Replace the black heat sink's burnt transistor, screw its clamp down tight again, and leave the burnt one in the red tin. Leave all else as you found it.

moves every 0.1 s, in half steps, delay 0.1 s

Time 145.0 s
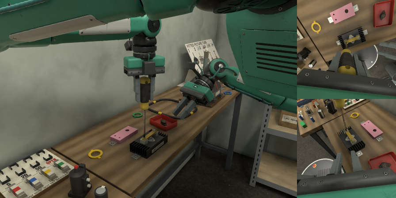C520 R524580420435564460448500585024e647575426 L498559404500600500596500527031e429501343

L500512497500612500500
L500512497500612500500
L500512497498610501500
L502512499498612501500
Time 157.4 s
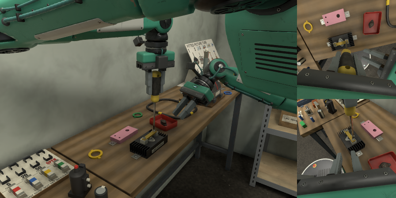C520 R524580420435564460448500585024e647575426 L506557415499600500583500556031e434502358

L500498497503398500500
L500500497501402502500
L502508496500426500500e503514498
L502514499501452502500
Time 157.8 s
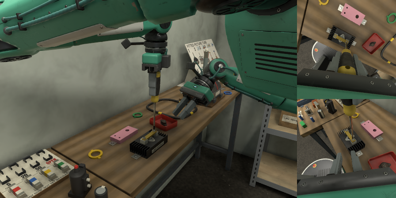C520 R524580420435564460448500585024e647575426 L506557415500600500526500597031e434506357

L502510499501474502500
hold
hold
L500508500499546498500
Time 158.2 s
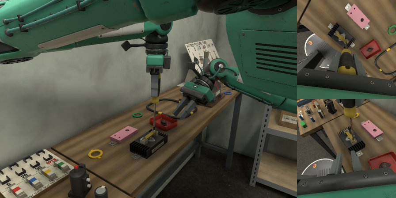C520 R524580420435564460448500585024e647575426 L506558415499600500509500600031e434507357

L500508500499592498500
L502508499500610500500
L502508499498610501500e498480507
L502508499498612501500e498478507
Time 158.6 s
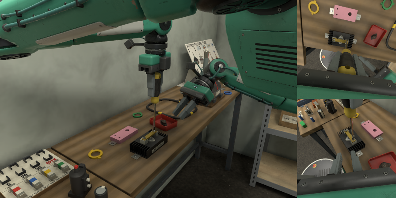C520 R524580420435564460448500585024e647575426 L506558415500600500566500576031e434505357

L502508499497612500500e499484506
L502508499498612501500e499486506
L502508499498612501500e498480507
L502508499498610501500
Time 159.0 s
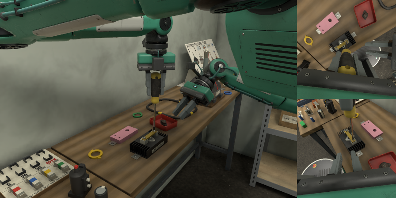C520 R524580420435564460448500585024e647575426 L507558415500600500600500504031e433500359

L502508499498610501500
L500508497498612501500
L500508497500612500500
L500508497500612500500
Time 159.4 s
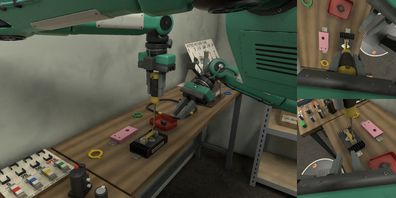C520 R524580420435564460448500585024e647575426 L507558415500600500572500431031e433497360

L500508497498612501500e499480506
L500508497498612501500
L499508498498612501500
L499508498500612500500
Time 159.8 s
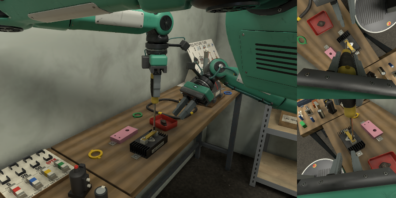C520 R524580420435564460448500585024e647575426 L507558415500600500500500400031e433493361

L499508498500610500500
L499508498500610500500
L499508498500612500500e498482501
L499508498500612500500
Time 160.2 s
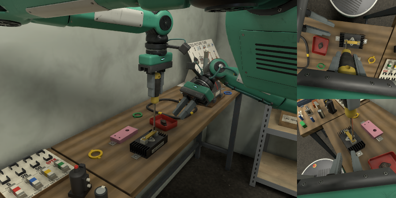C520 R524580420435564460448500585024e647575426 L507558415500600500428500431031e433490361

L499508498500612500500
L499508498500612500500
L497506500500602500500
L500498500500552500500
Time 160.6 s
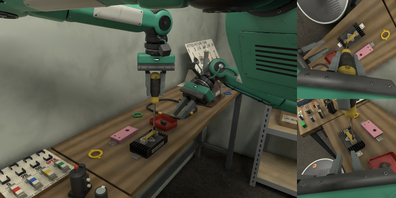C520 R524580420435564460448500585024e647575426 L507558414500600500400500504031e433486361

L500490500501492502500
L502488499501440502500e501498502
L503492498503406500500e499500498
Re500496500 L503498498503390500500
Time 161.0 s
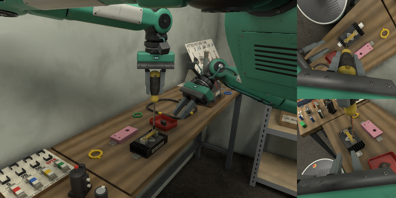C520 R524580420435564460448500585024e647575426 L506557415500600500401500488031e433485361

L502498499503388500500
L503498500501388502500
L504500499500388500500
L503498500503388500500
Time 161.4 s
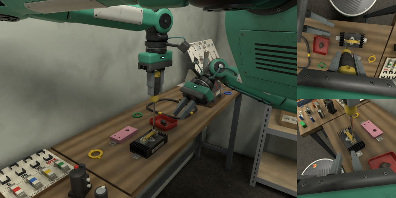C520 R524580420435564460448500585024e647575426 L507557415499600500442499419031e433487361

L503498500503388500500
L502498499503388500500e502514499
L502500499503388500500
L501498502503390500500
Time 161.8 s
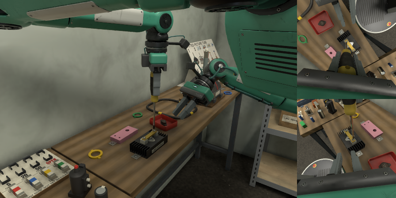C520 R524580420435564460448500585024e647575426 L507557415499600500521500402031e433491361

L501498502500388500500e500512500
L500498500502388499500
L502498499503388500500
L500498497503388500500
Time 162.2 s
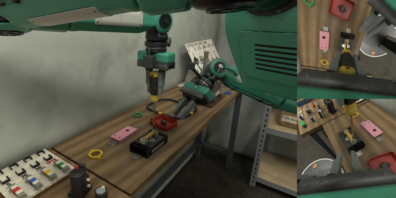C520 R524580420435564460448500585024e647575426 L507557415500600500586500449031e433494360

L502500499501388502500e503516500
L502500499500388500500
L502498499503388500500
L499498498503388500500e500514493
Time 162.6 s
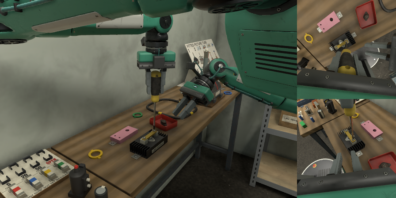C520 R524580420435564460448500585024e647575426 L506557415500600499595500530031e433498360

L499498498503388500500
L500498497503388500500
L502500496503394500500e502518496
L502508496502418499500
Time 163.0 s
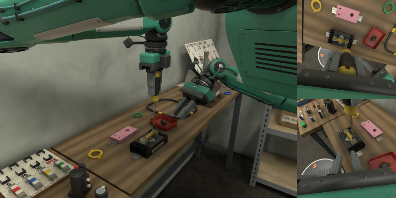C520 R524580420435564460448500585024e647575426 L506557415500600500543500590031e433502358

L500514497500448500500
L502510499500474500500
hold
hold
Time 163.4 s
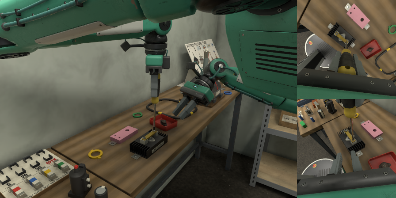C520 R524580420435564460448500585024e647575426 L506558415500600500510500600031e434505357

hold
L502508499500546500500
L502508499498592501500
L502508499498610501500e496478505
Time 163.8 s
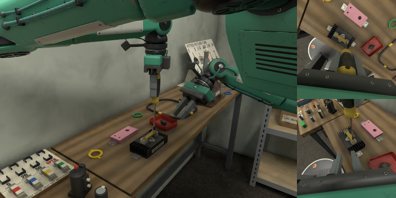C520 R524580420435564460448500585024e647575426 L506558415500600500531500595031e434504358

L500508500497612500500
L500508500497612500500
L502508499498610501500
L502508499498610501500
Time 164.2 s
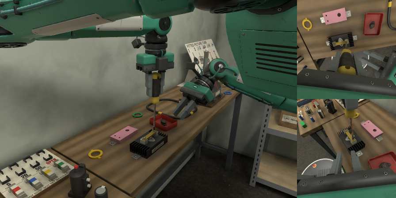C520 R524580420435564460448500585024e647575426 L506558415500600500590500544031e433500359

L502508499498612501500e500484507
L502508499498612501500e498478507
L502508499498612501500
L500508497500612500500
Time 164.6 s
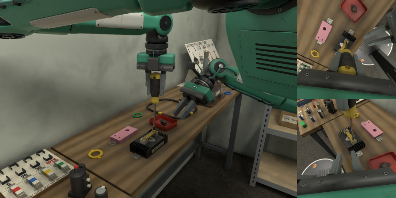C520 R524580420435564460448500585024e647575426 L507558415500600500594500465031e433496360

L500508497500612500500
L500508497500612500500
L500508497498612501500e502486506
L500508497498612501500e502484506
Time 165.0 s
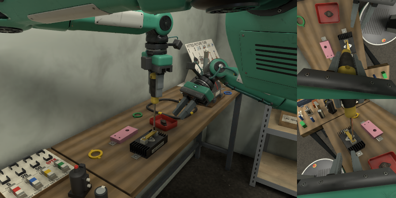C520 R524580420435564460448500585024e647575426 L507558415500600500539500408031e433493360

L499508498498612501500e501486504
L499508498498612501500e501488504
L499508498500610500500e498484501
L499508498500610500500
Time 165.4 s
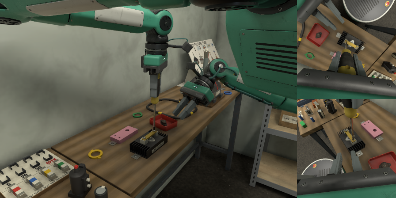C520 R524580420435564460448500585024e647575426 L507558415500600500460499408031e433489361

L499508498500612500500
L499506498500612500500
L499506498500612500500
L499506498500612500500
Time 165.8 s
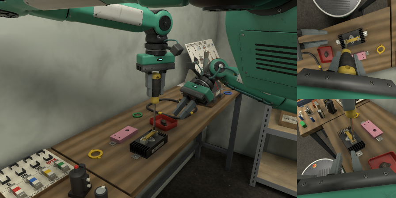C520 R524580420435564460448500585024e647575426 L507558415500600500406500465031e433486362

L499506498500602500500e504486505
L499498498500552500500
L500490500501492502500
L502488499501438502500
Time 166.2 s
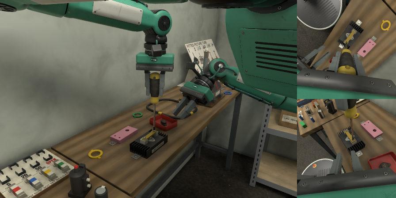C520 R524580420435564460448500585024e647574426 L506558414500600500401500516031e433483362

L502492499501406502500
L503498498503392500500e499508498
L503498500503388500500
L503498500501388502500
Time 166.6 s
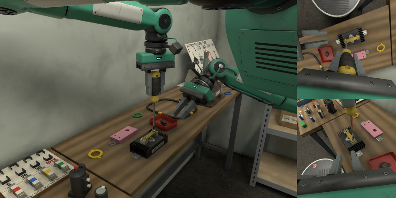C520 R524580420435564460448500585024e647575426 L506557414500600500414500449031e433484361

L503498500501388502500
L504498499503388500500e499512498
L503498500503388500500
L502500499502388499500
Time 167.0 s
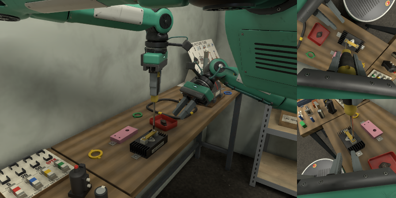C520 R524580420435564460448500585024e647575426 L507557415499600500479500402031e433487361

L502500499502388499500e500514497
L500498500503388500500
L502498499501388502500
L502498499500388500500
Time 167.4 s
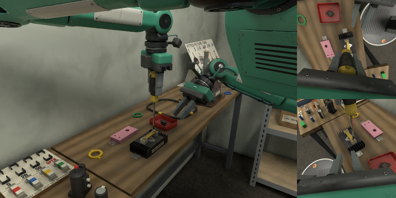C520 R524580420435564460448500585024e647575426 L507557415500600500558500419031e433490361

L501498502503388500500e502516499
L500498500503388500500
L502498499503388500500e500512497
L500498497503388500500
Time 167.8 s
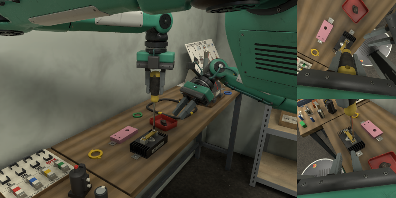C520 R524580420435564460448500585024e647575426 L506557415500600500599500489031e433494360

L500498497503388500500
L500500497502388499500e501516494
L500500497502388499500
L502498499503388500500
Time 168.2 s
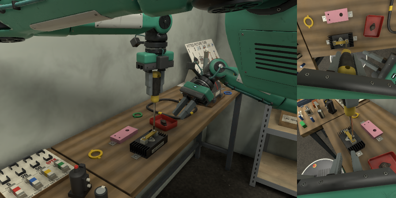C520 R524580420435564460448500585024e647575426 L506557415500600500575500566031e433497359

L502500499501394502500e502516499
L502506499501418502500
L500514497500448500500
L500510497502474499500
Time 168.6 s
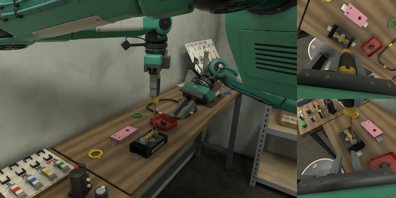C520 R524580420435564460448500585024e647575426 L506558415500600500517500599031e433501358

L500508497
hold
hold
L502508499498546501500
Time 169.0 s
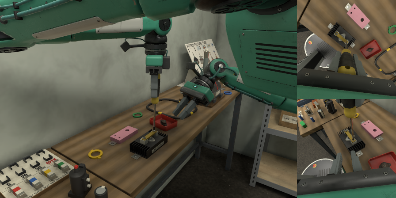C520 R524580420435564460448500585024e647575426 L506558415500600500509500600031e433502358

L502508499498592501500
L502508499498610501500e500484507
L500508500498610501500e498478507
L500508500497612500500e500482507
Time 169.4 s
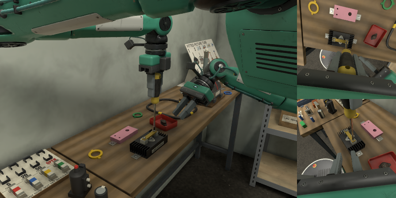C520 R524580420435564460448500585024e647575426 L506558415500600500566500576031e433500359

L500508500497612500500e499484506
L502508499498612501500
L502508499500612500500
L502508499500612500500
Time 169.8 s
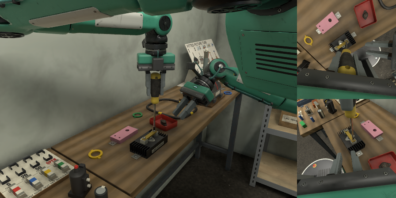C520 R524580420435564460448500585024e647575426 L507558415500600500600500505031e433495360

L500508497500612500500e500484503
L500508497498612501500e499480506
L502508499498610501500
L500508497498610501500
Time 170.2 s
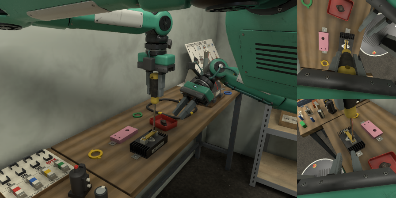C520 R524580420435564460448500585024e647575426 L507558415500600500572500431031e433491361

L500508497500612500500
L500508497500612500500
L500508497500612500500e501482504
L499506498500612500500
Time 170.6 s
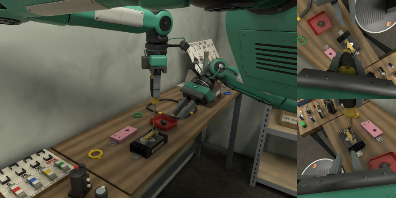C520 R524580420435564460448500585024e647575426 L507558415500600500500500400031e433489362

L499506498500612500500
L499506498500612500500
L499506498500612500500
L499506498500612500500
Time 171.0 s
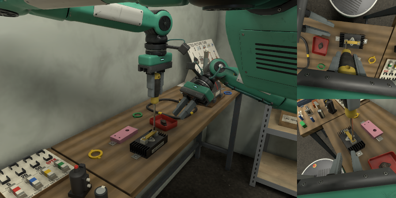C520 R524580420435564460448500585024e647575426 L507558415500600499427500431031e433485362

L499506498501612502500e502482506
L499506498500612500500
L499506498500602500500
L499498498501552502500
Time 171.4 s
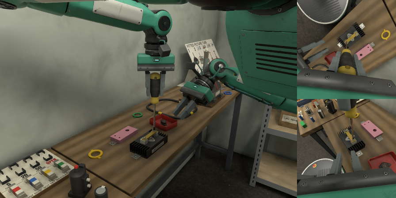C520 R524580420435564460448500585024e647575426 L506558415500600499400500505031e433482362

L500490500501492502500
L500488500501438502500
L503492498501406502500e502502503
L505498496503392500500
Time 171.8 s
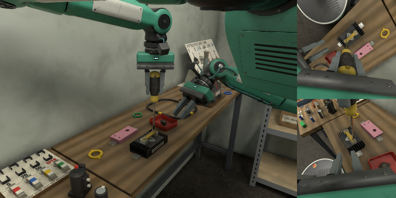C520 R524580420435564460448500585024e647575426 L506557415500600500401500488031e433481362

L504498499503388500500
L503498500503388500500
L503498500501388502500e497512500
L502498499500388500500
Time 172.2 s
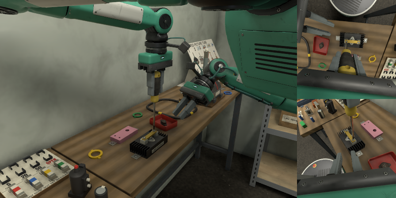C520 R524580420435564460448500585024e647575426 L507557415500600500442500419031e433484362

L503498500503388500500
L503500500503388500500e499510498
L502500499503388500500
L500498500503388500500
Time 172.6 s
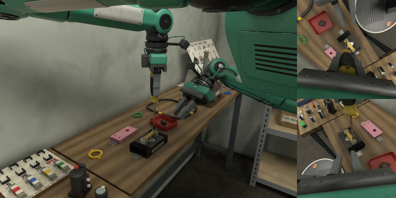C520 R524580420435564460448500585024e647575426 L507557415500600500521500402031e433487362

L500498500500388500500e502516499
L500498500502388499500
L502498499503388500500e500514497
L500500497503388500500
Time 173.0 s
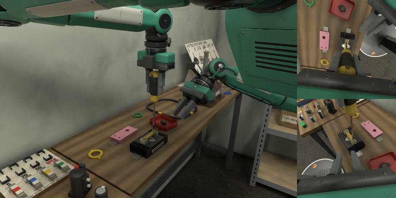C520 R524580420435564460448500585024e647574426 L507557415500600500586500449031e433490361

L500498500503388500500e500514497
L500498500502388499500
L502498499502388499500
L500498497501388502500e502516499
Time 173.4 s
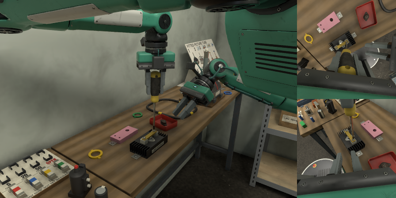C520 R524580420435564460448500585024e647575426 L506557415500600500595500530031e433493360

L500498497501388502500
L502498499503388500500e500512497
L500500497503392500500
L500508497503418500500
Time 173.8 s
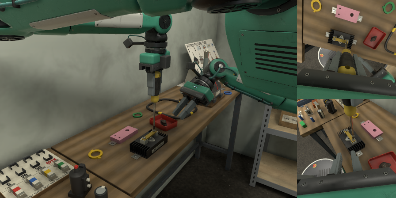C520 R524580420435564460448500585024e647575426 L506557415499600500542500591031e433496359

L502516496502448499500
L502510499500476500500
L502508499500492500500
hold
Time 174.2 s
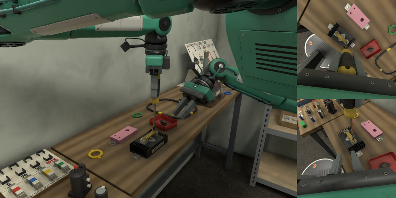C520 R524580420435564460448500585024e647575426 L506558415500600500510500599031e433499358

hold
L502508499500546500500e501490504
L502508499498592501500
L503508500498612501500
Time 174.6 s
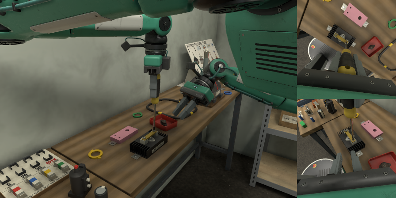C520 R524580420435564460448500585024e647575426 L506558415500600500531500595031e433498359

L500508500497614500500
L500508500497614500500e498482504
L502508499497614500500
L502508499498614501500
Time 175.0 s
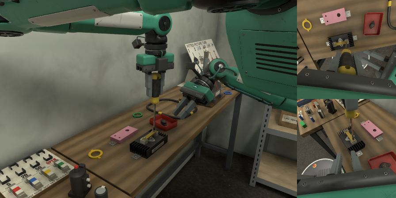C520 R524580420435564460448500585024e647575426 L506558415500600500591500542031e433495360

L502508499498614501500
L500508497500614500500e500482503
L500508497500614500500
L500508497498614501500
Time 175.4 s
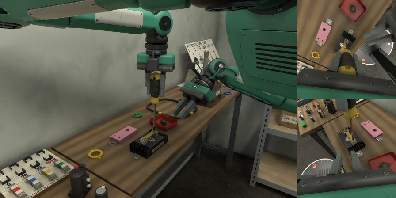C520 R524580420435564460448500585024e647575426 L507558415500600500592500462031e433491361

L502508499498614501500
L500508497498616501500
L500508497498616501500e502486506
Re498502501 L500508497500614500500e501484504
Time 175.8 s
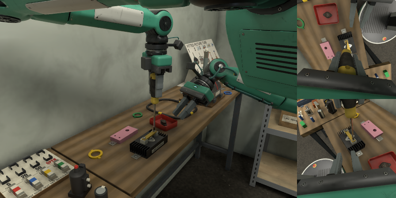C520 R524580420435564460448500585024e647575426 L507558415500600500535500406031e433488362

L499508498498616501500e502486506
Re497504502 L499508498498616501500e501488504
L499508498500616500500e501486504
L498508497500616500500
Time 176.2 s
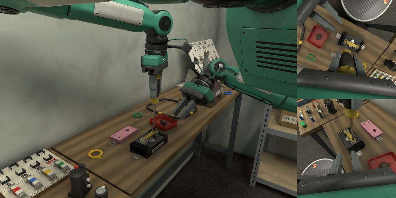C520 R524580420435564460448500585024e647574426 L507559415500600499455499411031e433484363

L498508497500616500500
L499508498500616500500
L499506498501606502500e505488506
Re502492499 L500498500501554502500
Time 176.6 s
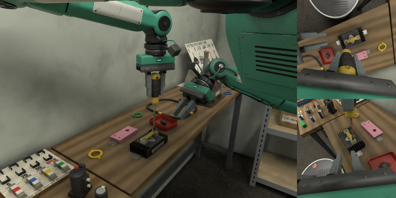C520 R524580420435564460448500585024e647576426 L507559414500600499404500472031e433482363

L500490500501494502500
L500488500501442502500
L502492499504406502500
L504496499503392500500
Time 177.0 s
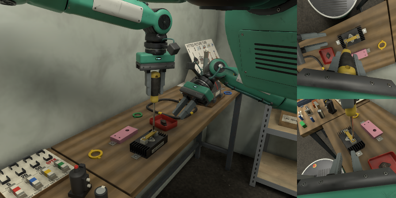C520 R524580420435564460448500585024e647575426 L506557415500600500409500458031e433480363

L504498499502388499500e501512502
L503500500501388502500
L502498499501388502500
L502498499503388500500e498512497
